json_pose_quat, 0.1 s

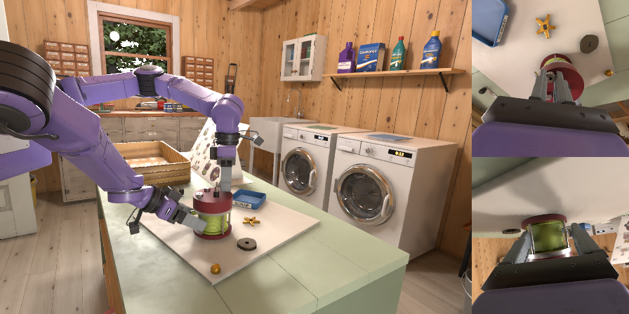R 492 203 51, 66 49 -56, -60 80 0, 80. L 572 251 137, 0 0 -100, 9 -100 0, 18. Base. Camera 651 -467 394, -7 97 -23, 100 8 4
{"right": {"position": [0.492, 0.203, 0.051], "rotation": [0.444, -0.279, 0.839, 0.147], "gripper": 0.080}, "left": {"position": [0.572, 0.251, 0.137], "rotation": [0.000, -0.999, -0.043, -0.002], "gripper": 0.018}, "base": [0.000, 0.000, 0.000]}

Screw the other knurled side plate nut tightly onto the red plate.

{"right": {"rotation": [0.444, -0.278, 0.839, 0.147], "gripper": 0.070}, "left": {"position": [0.573, 0.252, 0.133], "rotation": [0.001, -0.956, 0.293, 0.002], "gripper": 0.000}}
